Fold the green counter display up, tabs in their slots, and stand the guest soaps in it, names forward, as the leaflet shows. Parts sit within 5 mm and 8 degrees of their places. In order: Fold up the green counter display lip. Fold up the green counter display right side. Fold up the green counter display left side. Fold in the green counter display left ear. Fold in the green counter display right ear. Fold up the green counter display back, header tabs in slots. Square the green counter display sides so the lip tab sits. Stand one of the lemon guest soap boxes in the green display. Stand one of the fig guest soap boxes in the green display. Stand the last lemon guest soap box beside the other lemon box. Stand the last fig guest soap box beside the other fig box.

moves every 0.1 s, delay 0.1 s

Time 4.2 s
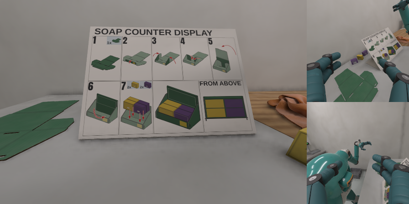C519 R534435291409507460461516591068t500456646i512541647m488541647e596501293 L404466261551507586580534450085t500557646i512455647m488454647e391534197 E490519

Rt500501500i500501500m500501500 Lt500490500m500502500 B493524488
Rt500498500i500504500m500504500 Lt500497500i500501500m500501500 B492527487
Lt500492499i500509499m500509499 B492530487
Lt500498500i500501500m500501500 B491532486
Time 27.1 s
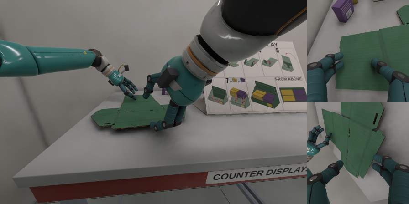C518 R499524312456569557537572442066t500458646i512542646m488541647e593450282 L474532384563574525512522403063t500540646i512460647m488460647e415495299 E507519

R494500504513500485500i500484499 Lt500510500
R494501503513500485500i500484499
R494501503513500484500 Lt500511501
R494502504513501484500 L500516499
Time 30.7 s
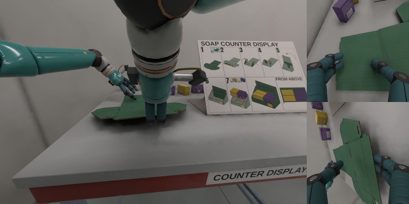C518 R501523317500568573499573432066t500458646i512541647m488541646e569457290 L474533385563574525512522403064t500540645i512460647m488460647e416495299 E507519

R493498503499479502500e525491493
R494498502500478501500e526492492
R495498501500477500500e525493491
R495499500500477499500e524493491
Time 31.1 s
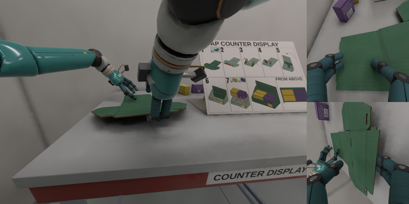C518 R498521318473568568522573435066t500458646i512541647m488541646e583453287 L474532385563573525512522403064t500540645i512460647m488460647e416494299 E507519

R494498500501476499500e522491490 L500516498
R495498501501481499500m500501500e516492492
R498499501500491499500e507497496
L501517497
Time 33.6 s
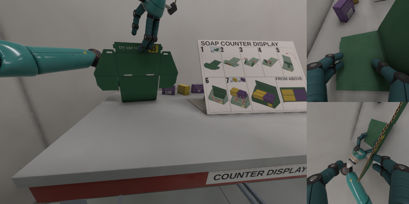C518 R487476354455569557542573446066t500458646i512540647m488541646e576428280 L474532385563574525513523403064t500541645i512460647m488460647e415494299 E507519

Ri500499500
R500501502
R500501503
hold
Ri500500499
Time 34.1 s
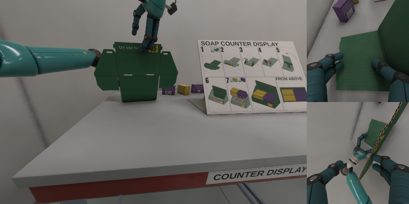C518 R488476355455569557542573446066t500458646i512540647m488541646e576428280 L474532385563573525513522403064t500541645i512460647m488460647e415495299 E507519

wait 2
R504510483
R507519466501500500500i500501500
R509525459
R508529462
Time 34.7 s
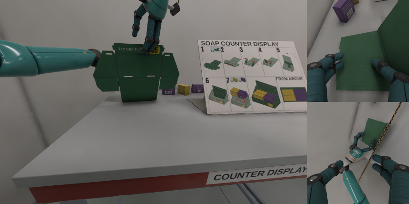C518 R489480347455568558542573446066t500458646i512540646m488541646e580426278 L474532385563573525513522403064t500541645i512460647m488460647e415494299 E507519

R508533465499500500500
R508536468i500499501
R507540471e510517505
R506542474e506520508 Lt500514501
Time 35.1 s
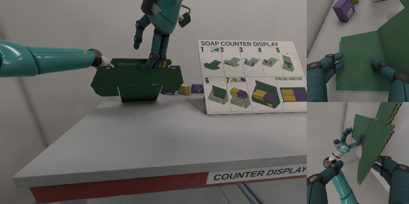C518 R493492331455567559541574447067t500458646i512542646m488541646e587429277 L474532385563573525513522403064t500541645i512460647m488460647e415494299 E507519

R505544478i500499500
R504546482499499499500
R503545487e501535511
R503545489e500535510 Lt500514500
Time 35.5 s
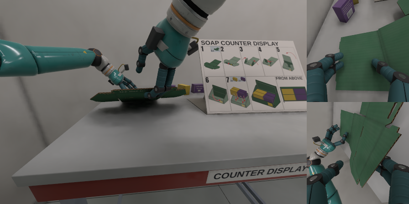C518 R495510321455568558541574447066t500458646i512541647m488541646e590440281 L474532385563574525513522403064t500541645i512460647m488460647e415494299 E507519

R501529494
R501512498 Lt500513500
hold
hold
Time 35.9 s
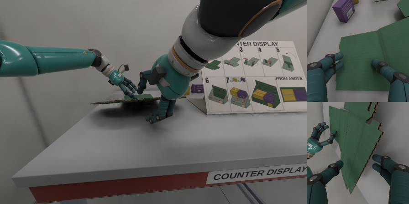C518 R495523318455568558542574447066t500458646i512541647m488541646e590451283 L474532385563574525513522403064t500541645i512460647m488460647e415494299 E507519

L501510498
L501503497
L502498495501501502500
L502496493501503501500t500510500
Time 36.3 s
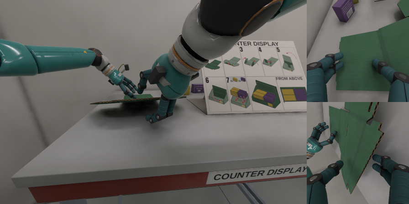C519 R495522318455568558542574447066t500458646i512541647m488541646e590450283 L475532384562574525512522403067t500544646i512460647m488460647e415494298 E507519

L504498488500505501500t500503500
L506501485499506501500t500494500
L505505487499504500500t500490500
L503506493t500490500
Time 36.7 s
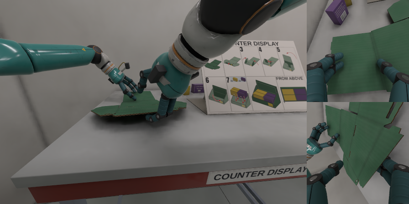C519 R495522318455568558542574447066t500458646i512541647m488541646e590450283 L477531379562575520505522403074t500550646i512460647m488460647e412495297 E507519

hold
L500504500t500496500
Lt500497500
hold
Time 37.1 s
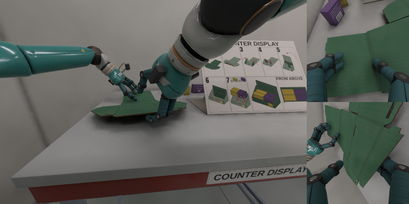C519 R495522318455568558542574447066t500458646i512541647m488541646e590450283 L477532378563575520505522403066t500543646i512460647m488460647e412495297 E507519

L500503500m500499500
L500506500
L500508500
L500511500
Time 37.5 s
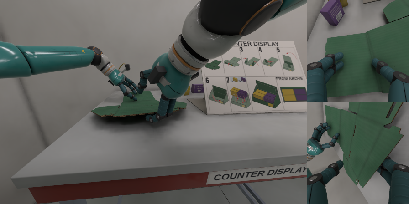C518 R495522318455568558542574447066t500458646i512541647m488541646e590450283 L477532378563575520505522403064t500540645i512460647m488459647e412496297 E507519

L500514501t500501500
L500516501
L500518501t500502501
L499520501t500503501
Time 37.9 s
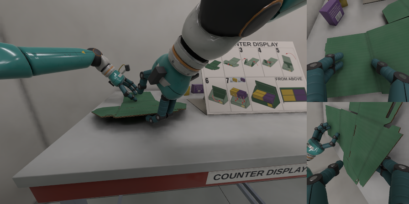C518 R495523318455568558542574447066t500458646i512541647m488541646e590451284 L477533378564574519505521402064t500540644i512460647m488458647e412496297 E507519

L499521501
Lt500504502
L499522502t500505502m500502500
L499522502502500503500t500506502
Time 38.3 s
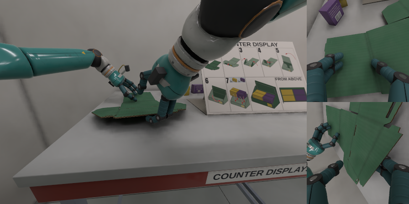C518 R495523318455568558542574447066t500458646i512541647m488541646e590451284 L477533378565574518505520402063t500539644i512460647m488458647e413496297 E507519

Lt500507502
Ri500500499
Lt500508502m500502499
hold
Lt500508503
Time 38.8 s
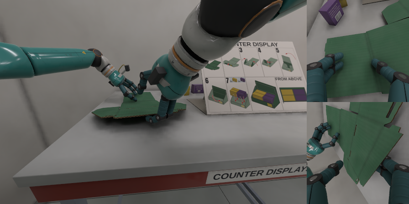C518 R495523318455568558542574447066t500458646i512541646m488541646e590451284 L477533378565574518505520402063t500540645i512460647m488459646e413496298 E507519

R500498503 Lt500509502m500501500
R500483506 L500523501t500509502
R499467510499501500500i500499501e500469492 Lt500510502
R498460514e498464490 Lm500500501
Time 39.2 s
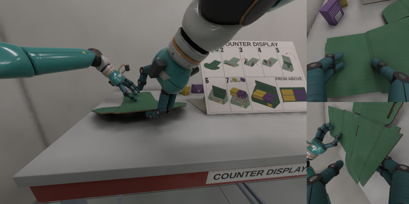C518 R495518319455568558542574447067t500458646i512542646m488541646e590449283 L477533378565574518505519402063t500540645i512460647m488460646e413496298 E507519

R497461517e496465489 Lt500510502
R496462520 Lm500499501
R495463523i500497500 Lt500512501
R495466526i500496500 Lm500499500
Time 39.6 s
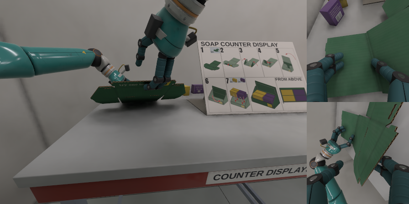C518 R494501326456568558541573446067t500458646i512543647m488541646e589434279 L477533378565574518505520402062t500539646i512460647m488460647e414496298 E507519

R494467529e491479493 Lt500514501
R493469531e487483496 Lt500515501
R494473531i500496499e488488498
R496483521500500501500e494494499 Lt500516501
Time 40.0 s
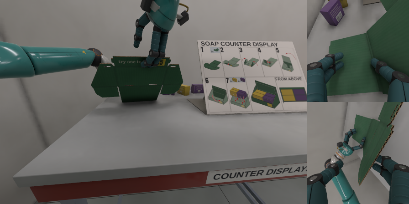C518 R491486338456569557542573445067t500458646i512542647m488541646e583425276 L477532378565574518505520402062t500538646i512460647m488459647e414495298 E507519

Lt500517500
hold
Ri500496500 Lt500518500
R500500504
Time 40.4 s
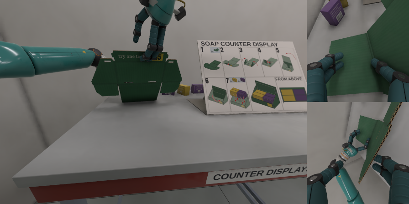C518 R491485340455568557541573445066t500458646i512541646m488541646e583425276 L477532378565574518505520402062t500538645i512460647m488459647e414495298 E507519

R499498508501500499500 L500525497
R498495511 Lt500520501
R498496509501499500500i500498500 L500526497
R499498506 L500527497t500521501
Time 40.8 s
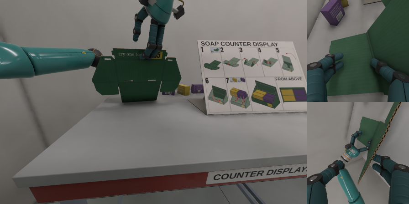C518 R490483342456568558542573446066t500458646i512540647m488541646e582424276 L477533379565574519505520402061t500537645i512460647m488459647e414496298 E507519

R500500504500500500500i500498500 Lt500522500
L500528496
Ri500498500 Lt500523500
hold
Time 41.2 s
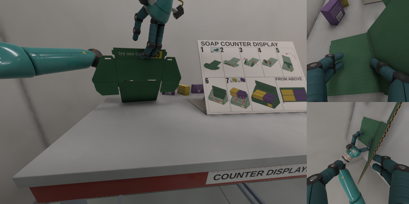C518 R490483343455568558542573446066t500458646i512541647m488541646e582425277 L477533379565574519505520402061t500537645i512460647m488459647e414496298 E507519

Lt500524500
hold
R500502500 Lt500525500
R503513487
R506525474499500500500i500498500 Lt500526500
R508533468
